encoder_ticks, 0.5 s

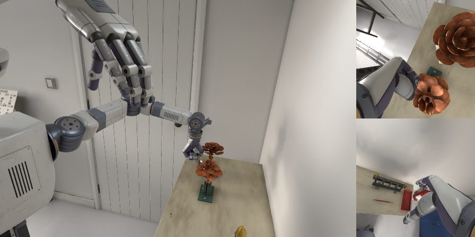R joints 149 -5 -97 48 -67 98 -128, 482 77 1526, 0 0 -100, 100 0 0, 96, tips 15 -12 123, 21 106 124, 4 106 125, -13 107 122, -28 104 102. L joints 59 97 -70 80 95 -82 152, 374 686 1009, 55 -11 -83, 81 -15 56, 0, tips 21 -44 80, 17 -48 124, 6 -44 74, -10 -40 66, -22 -39 60. Torso joints 765. Base. Camera 736 -167 1620, -46 80 -38, 86 51 4
3745,1995,939,2590,1281,3165,596,96,15,-12,123,21,106,124,4,106,125,-13,107,122,-28,104,102,2714,3153,1255,2955,3127,1110,3780,0,21,-44,80,17,-48,124,6,-44,74,-10,-40,66,-22,-39,60,765,0,0,2048

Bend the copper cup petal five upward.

3744,1997,939,2590,1280,3165,595,96,15,-12,123,21,106,124,4,106,125,-13,107,122,-28,104,102,2734,3120,1300,2930,3096,1050,3785,0,21,-44,81,17,-50,125,6,-43,75,-10,-40,66,-22,-39,60,765,0,0,2048
